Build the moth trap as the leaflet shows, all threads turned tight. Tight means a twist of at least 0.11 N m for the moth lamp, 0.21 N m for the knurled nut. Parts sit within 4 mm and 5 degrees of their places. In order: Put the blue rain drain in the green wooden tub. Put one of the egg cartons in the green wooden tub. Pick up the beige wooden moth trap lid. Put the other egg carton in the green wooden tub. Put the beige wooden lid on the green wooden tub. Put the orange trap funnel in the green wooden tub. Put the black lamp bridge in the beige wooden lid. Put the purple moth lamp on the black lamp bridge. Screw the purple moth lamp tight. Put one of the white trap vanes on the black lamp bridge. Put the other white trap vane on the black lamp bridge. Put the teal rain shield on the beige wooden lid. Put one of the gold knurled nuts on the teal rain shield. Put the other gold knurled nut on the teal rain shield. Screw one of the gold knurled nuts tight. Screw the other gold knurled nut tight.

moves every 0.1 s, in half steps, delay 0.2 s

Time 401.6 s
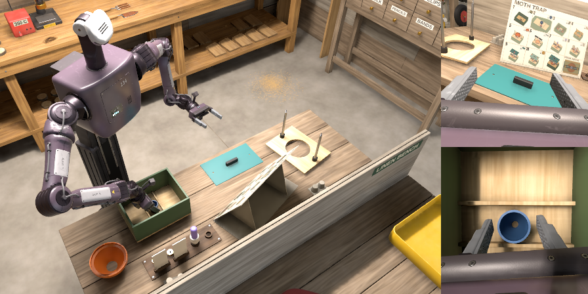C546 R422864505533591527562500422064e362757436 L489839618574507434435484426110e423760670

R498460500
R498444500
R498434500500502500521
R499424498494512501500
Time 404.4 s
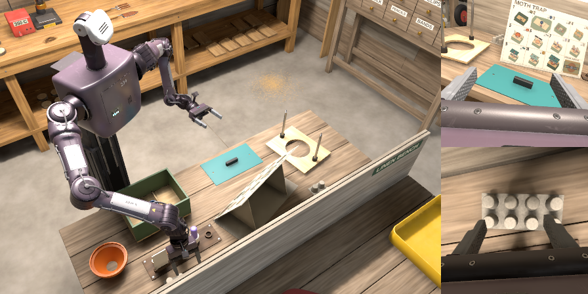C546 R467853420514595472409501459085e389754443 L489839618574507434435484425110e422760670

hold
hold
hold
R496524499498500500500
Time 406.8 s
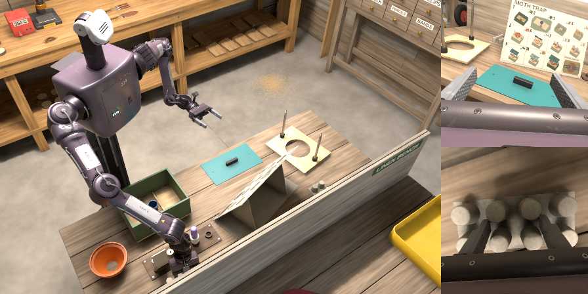C546 R466872418511595471407500464070e397764453 L489839618574507434435484426110e422760670

hold
hold
hold
hold
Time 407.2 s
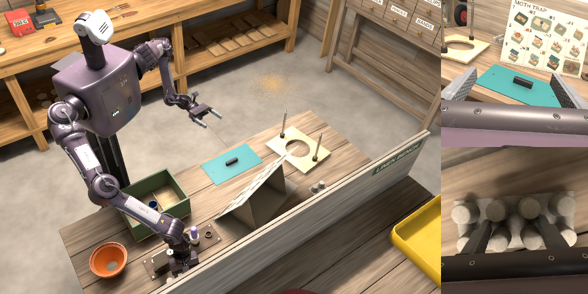C546 R466871418511595471407500464069e397764453 L489839618574507434435484426110e422760670

R498488500
R498472500500498500500
R498444500500492500500
R500420502500482500500
R500400500500470500500
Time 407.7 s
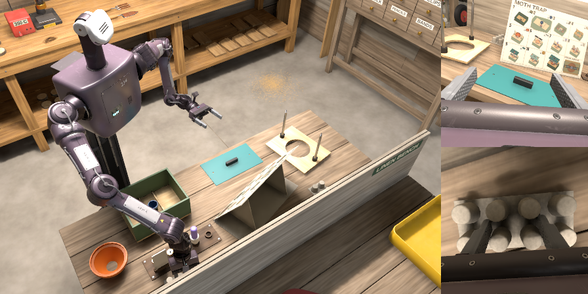C546 R466869418511595471407500463068e396762451 L489839618574507434435484426110e422760670

R499392504500462500500
R497392514500454500500e456436459
R493400531502450500500e457438465
R482420558502448500500e453454473
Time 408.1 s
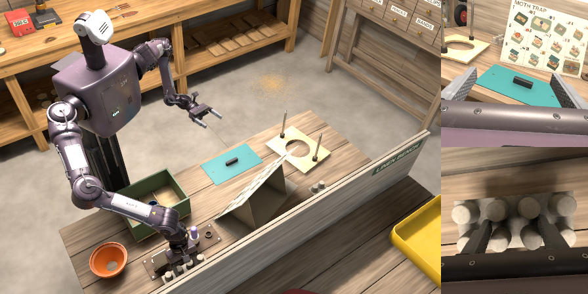C546 R466849418517595474417500445068e386751441 L489839618574507434435484426110e422760670

R476444585500446500500
R471470600500450500500
R469490606502456500500
R469498608502458500500
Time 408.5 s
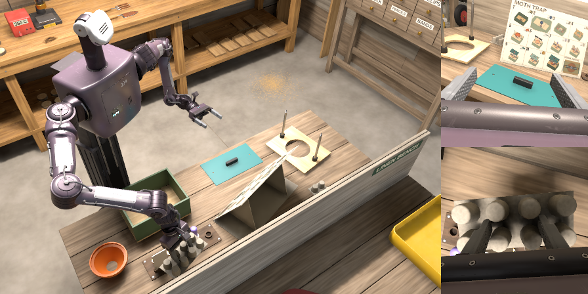C546 R464831430526595482444500417068e375741434 L489839618574507434435484426110e423760670

R468500610502458500500
R466500609500458500500
R466500609500458500500
R466500609502458500500
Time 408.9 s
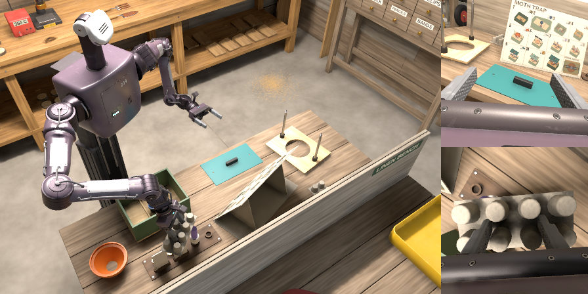C546 R456830457530595493478500402068e370741433 L489839618574507434435484426110e423760670

R467500607502458500500
R465500607500458500500e525500506
R465500607500458500500e535502510
R466498609500458500500
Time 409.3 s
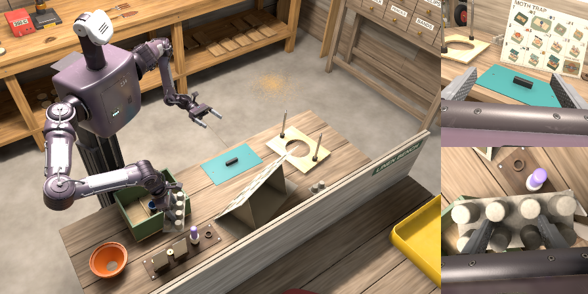C546 R450830478531595502506500400068e372742433 L489839618574507434435484426110e423760670

R465500607502458500500
R466504601502460500500
R468512593500464502500
R477530562500476500500
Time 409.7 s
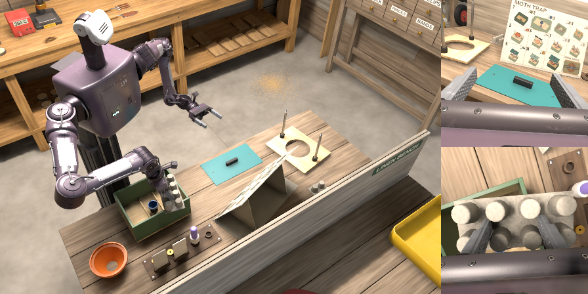C546 R442830504528595513541500409068e383744437 L489839618574507434435484426110e423760670

R489542528500488500500
R494530507
R496510499
hold
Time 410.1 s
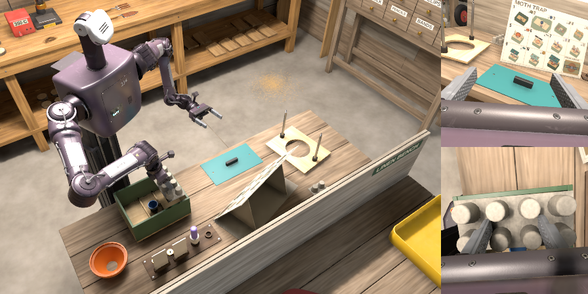C546 R439836516525595516555500416068e388749440 L489839618574507434435484426110e423760670

hold
R494510499502500499500
R493526496
R493550494
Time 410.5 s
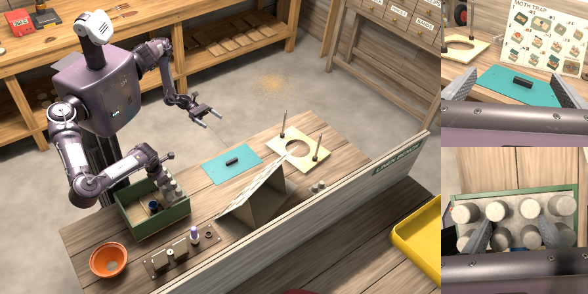C546 R439837516525595516555500416068e388750441 L489839618574507434435484426110e423760670

R496568499
R498572501
R498568500
R500560500
